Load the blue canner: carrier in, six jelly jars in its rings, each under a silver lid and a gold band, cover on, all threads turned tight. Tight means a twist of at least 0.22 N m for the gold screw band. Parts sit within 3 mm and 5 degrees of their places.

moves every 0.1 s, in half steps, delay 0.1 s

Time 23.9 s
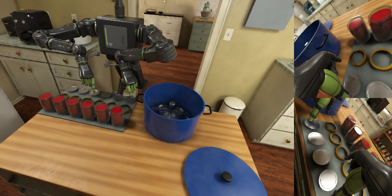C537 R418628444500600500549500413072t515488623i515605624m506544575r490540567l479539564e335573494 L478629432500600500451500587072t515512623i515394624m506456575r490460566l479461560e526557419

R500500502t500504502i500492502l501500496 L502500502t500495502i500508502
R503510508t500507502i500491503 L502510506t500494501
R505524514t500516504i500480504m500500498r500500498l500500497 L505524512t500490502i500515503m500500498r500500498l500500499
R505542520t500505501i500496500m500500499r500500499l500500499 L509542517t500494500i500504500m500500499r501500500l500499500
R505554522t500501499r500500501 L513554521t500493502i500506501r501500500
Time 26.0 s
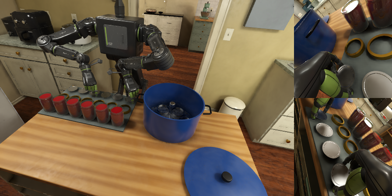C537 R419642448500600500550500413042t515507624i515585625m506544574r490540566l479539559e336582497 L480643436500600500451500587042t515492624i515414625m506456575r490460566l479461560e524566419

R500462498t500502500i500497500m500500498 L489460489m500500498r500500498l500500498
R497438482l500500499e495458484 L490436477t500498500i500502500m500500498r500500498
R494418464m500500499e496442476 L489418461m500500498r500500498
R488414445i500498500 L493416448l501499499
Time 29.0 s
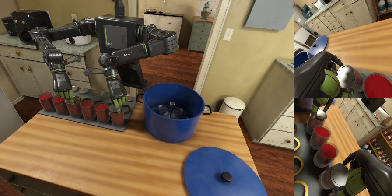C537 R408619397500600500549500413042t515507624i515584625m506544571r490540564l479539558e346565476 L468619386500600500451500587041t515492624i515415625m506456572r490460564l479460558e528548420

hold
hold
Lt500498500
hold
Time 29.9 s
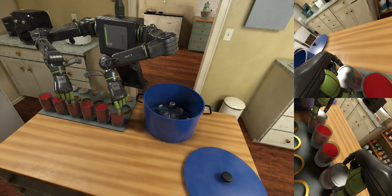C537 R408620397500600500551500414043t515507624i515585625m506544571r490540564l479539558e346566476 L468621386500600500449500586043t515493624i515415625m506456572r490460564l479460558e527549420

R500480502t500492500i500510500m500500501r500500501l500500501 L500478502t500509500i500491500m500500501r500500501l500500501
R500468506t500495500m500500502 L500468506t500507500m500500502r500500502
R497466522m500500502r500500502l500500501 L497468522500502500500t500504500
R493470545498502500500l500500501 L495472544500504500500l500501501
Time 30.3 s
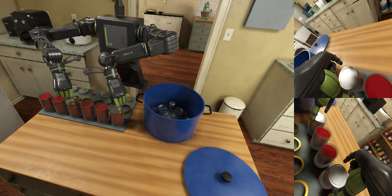C537 R408616398500600500551500414056t515499624i515595625m506544573r490540565l479539559e346565476 L468617387500600500449500586056t515502624i515405625m506456573r490460565l479460558e528547420

R487478577500504500500m500500501 L487478575m500500501e494486500
R483486603 L483488603500502500500e482488497
R480498616 L480498616e466496494
R480510618500500500500 L480510616e449492493
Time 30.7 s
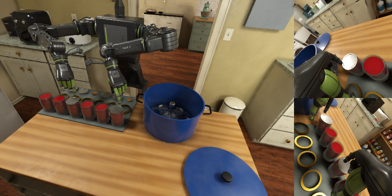C537 R405612415500600500549500413056t515499624i515595625m506544574r490540566l478539559e338562486 L465613404500600500451500587056t515502624i515405625m506456574r490460566l479461559e527544420

R481528611 L481528609e433496492
R483542605 L483542603e429516489
R485558599 L484560597500500500500e421544489
R488570591 L488572589e419560493
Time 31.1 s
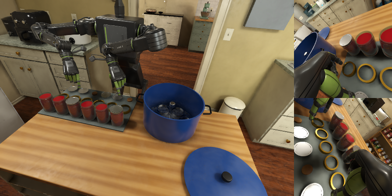C537 R401619439500600499549499413056t515499624i515595625m506544574r490540566l478539559e329564505 L461620427500600500451500587056t515502624i515405625m506456574r490460566l479461559e514545419

R493580573 L491582571e430570499
R495582550 L495584550
R498568526 L500570526e474568506
R503548510 L503548508e494548504
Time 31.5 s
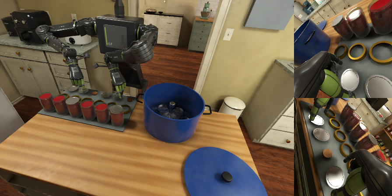C537 R398637452500600500550500413056t515499624i515595625m506544574r490540566l478539559e327570518 L459638441500600500450500587056t515502624i515405625m506456574r490460566l479461559e499559418

R504524502 L504524500
hold
hold
hold
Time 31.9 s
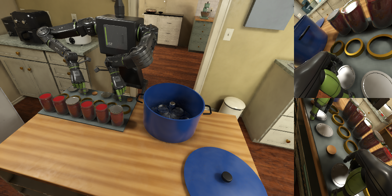C537 R399642453500600500550500413056t515499624i515595625m506544574r490540566l478539559e328573518 L459642441500600500450500587056t515502624i515405625m506456574r490460566l479461559e499565418

hold
hold
R504496498
hold
hold
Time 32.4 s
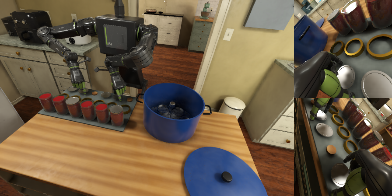C537 R398641453500600500550500413056t515499624i515595625m506544574r490540566l478539559e328573518 L459642441500600500450500587056t515502624i515405625m506456574r490460566l479461559e499565418

hold
R502500502t500512500i500488500 L504500502t500488500i500512500
R502504502t500502500i500497500r500500499 L506502502
Rt499502500i500498500m500500499l501500499 Lt500493500i500505500
Rt499503500i500496500m500500501r500500501l501500500 Li500501500m500500499
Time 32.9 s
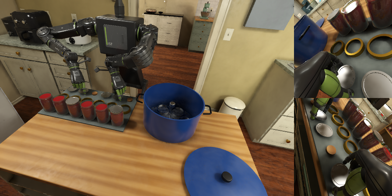C537 R399642452500600500550500413046t515505625i515588625m506544574r490540566l478539559e328573518 L460642441500600500450500587043t515493625i515415625m506456574r490460566l479461559e499565418

Rt500504500i500495500r500500501 Lt500499500i500502500m500500498r500500499l500500499
Ri500496500m500500501l500500501 Lr500500498
Rt500503500i500497500 Lm500500498l500499498
R502492502t500503500 L502494500t500498500
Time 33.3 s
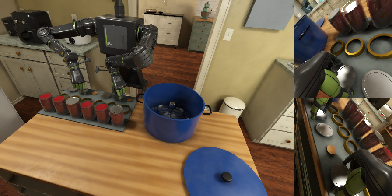C537 R399642452500600500550500413043t515507625i515586625m506543575r490540566l479539559e328573518 L460643441500600500450500587042t515493625i515415625m506456573r490460565l478461559e499565418

R502478500t500499500i500499500 L502478500
R502458496t501500500i500498500m500500498r500500499l500500499 L502458498
R499434482t500501500r500500498l500500498 L499436482i500502500
R493418462t500502500m500500498 L493418462e520418499
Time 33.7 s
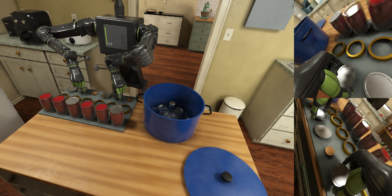C537 R398638452500600500550500413043t515506625i515585625m506544574r490540566l479539560e327572518 L460638441500600500451500587042t515492625i515415625m506456571r490460564l478460557e500563418

R490418441m500500498r500500498 L490416443e526400502
R487424427 L487422431e536418506
R485432419 L485432421e537444508
R484442413 L484442415e531460508
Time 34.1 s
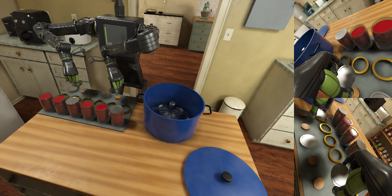C537 R396621440500600500550500413042t515507625i515584625m506544572r490540564l479539558e327565512 L457622429500600500451500587042t515492625i515415625m506456571r490460564l478460557e506545418

R482458407t500502500e516480443 L484456407
R482474403l500500499e524486434 L484472403500500500500
R479486399e526496436 L483486399
R482498403e530504436 L484496405
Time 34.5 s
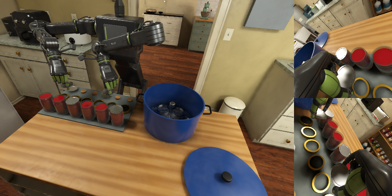C537 R392612420500600500550500413042t515507625i515584625m506544571r490540564l479539558e331560499 L453612409500600500451500587042t515492625i515415625m506456571r490460564l478460557e511539419

R485498425 L485498425
R491500451 L491500451
R497498478 L497500478
R500498496
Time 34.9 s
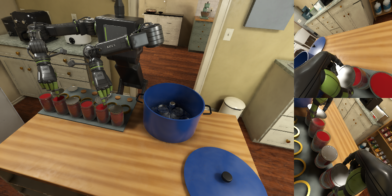C537 R388612404500600501550500413042t515507625i515584625m506544571r490540563l478539557e336561489 L450612393501600500451500587042t515492625i515415625m506456571r490460564l478460557e510540419

L502498504
hold
R502498502
hold
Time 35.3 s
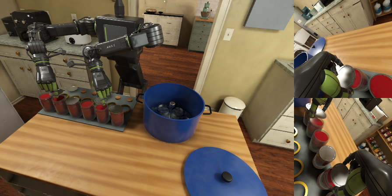C537 R388612402500600500550500413042t515507625i515584625m506544571r490540563l478539557e337561488 L449612391500600500451500587042t515492625i515415625m506456571r490460564l478460557e510541419

R502506500 L500508500
R504522500 L496522496
R502532500 L496532496
R502532500 L498536500
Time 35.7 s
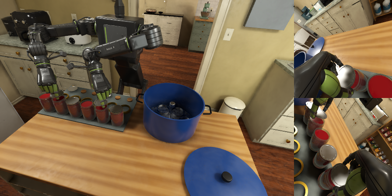C537 R388615402500600500550500413042t515507625i515584625m506544571r490540563l478539557e337562488 L448615390500600500451500587042t515492625i515415625m506456571r490460564l478460557e509542419

R502524500 L502528502
R502514502 L502516502
R502506502 L502506502
hold
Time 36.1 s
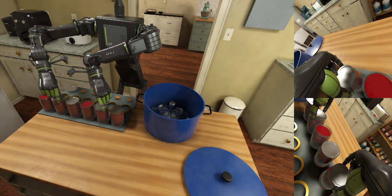C537 R388620402500600500550500413042t515507625i515584625m506544571r490540563l478539557e337565488 L448621391500600500451500587042t515492625i515415625m506456571r490460564l478460557e508546418

R502500502 L504500500
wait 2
L502498502
hold
Rt499502500
R502498504
hold
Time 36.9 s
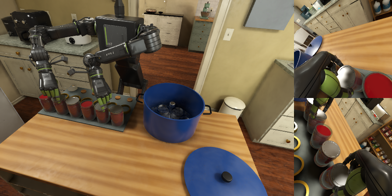C537 R388620402500600500550500413042t515507625i515584625m506544571r490540563l478539557e337565488 L448621391500600500451500587042t515493624i515416625m506456571r490460564l478460557e508546418

Rt500501500i501497500
R502498502
Ri500498500 Lt500498500i500501500
R502498502500498500500i500499500 L502498502500498500500t500499500
R502496502500496500500t500499500i500501500 L502496502500496500500t500501500i500499500
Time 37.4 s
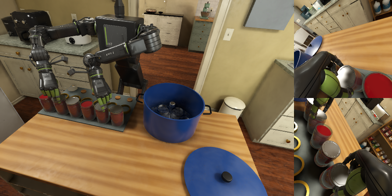C537 R388620402500600500549500413042t514508624i515585625m506544571r490540563l478539557e337565488 L448621391500600500451500587042t515493624i515416625m506456571r490460564l478460557e508546418

R502494502500496500500t500496500i500503500 L502496502500496500500t500503500i500496500
R502492502t500494500i500505500 L502492502t500505500i500494500
R502480502t500492500i500510500m500500501r500500501l500500501 L502480502t500509500i500490500m500500501r500500501l500500501
R502468506i500507500m500500502r500500502l500500502 L500468506t500506500i500493500m500500502r500500502
